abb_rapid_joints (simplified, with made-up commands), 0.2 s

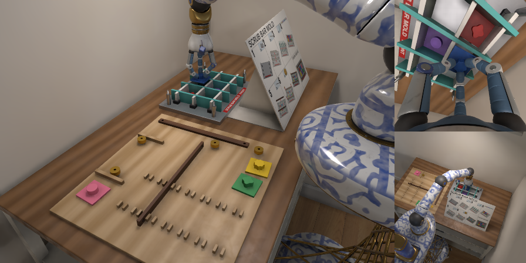R joints 8 63 -25 58 26 64 -35, 632 -209 88, -1 2 -100, 100 3 -1, 21, tips 0 -19 146, 16 9 146, -16 9 146. Torso joints 575. Base. Camera 170 639 522, 40 -70 -59, -87 -48 -2
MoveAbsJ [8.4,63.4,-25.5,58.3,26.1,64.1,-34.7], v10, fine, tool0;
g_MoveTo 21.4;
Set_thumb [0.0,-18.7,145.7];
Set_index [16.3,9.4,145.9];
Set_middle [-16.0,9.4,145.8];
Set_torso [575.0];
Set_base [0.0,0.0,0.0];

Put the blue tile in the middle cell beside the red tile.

MoveAbsJ [8.5,64.1,-25.4,57.8,26.2,63.9,-34.1], v20, fine, tool0;
g_MoveTo 6.9;
Set_thumb [0.0,-5.9,139.7];
Set_index [-1.7,-0.9,135.9];
Set_middle [1.8,0.1,135.8];
